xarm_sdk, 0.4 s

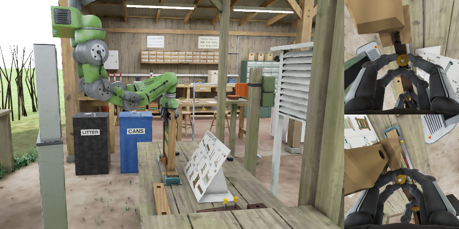R 538 -17 1028, 2 8 -100, -82 58 3, 0, tips 18 -8 147, 18 8 147, -18 8 147, -18 -10 146. L 567 97 1025, 0 0 -100, 90 -43 0, 17, tips 20 17 145, 18 -16 145, -18 -5 145, -18 4 146. Base. Camera -75 -1495 1364, 38 91 -18, 92 -39 1
right.set_servo_cartesian([537.8, -17.0, 1028.0, 178.2, 4.2, -125.3])
right.set_gripper_position(0)
right.move_thumb(17.6, -7.8, 147.3)
right.move_index(18.4, 7.9, 146.7)
right.move_middle(-18.4, 8.4, 147.0)
right.move_ring(-18.4, -9.6, 145.6)
left.set_servo_cartesian([566.8, 97.4, 1025.2, 179.8, -0.2, 64.5])
left.set_gripper_position(114)
left.move_thumb(20.1, 17.4, 144.9)
left.move_index(18.4, -15.5, 145.1)
left.move_middle(-18.4, -4.8, 145.2)
left.move_ring(-18.4, 4.1, 145.6)
base.move(0.0, 0.0, 0.0)

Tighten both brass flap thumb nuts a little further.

right.set_servo_cartesian([538.7, -15.0, 1029.2, 178.2, 4.7, -125.2])
right.move_thumb(13.7, -7.4, 147.2)
right.move_index(18.4, 8.4, 147.0)
right.move_middle(-18.4, 8.1, 146.9)
right.move_ring(-18.4, -10.2, 145.5)
left.set_servo_cartesian([564.6, 94.9, 1025.4, 179.8, -0.2, 60.8])
left.set_gripper_position(0)
left.move_thumb(18.3, -13.0, 127.3)
left.move_index(21.4, 26.5, 117.0)
left.move_middle(-18.4, 37.1, 111.2)
left.move_ring(-18.4, -37.9, 110.6)
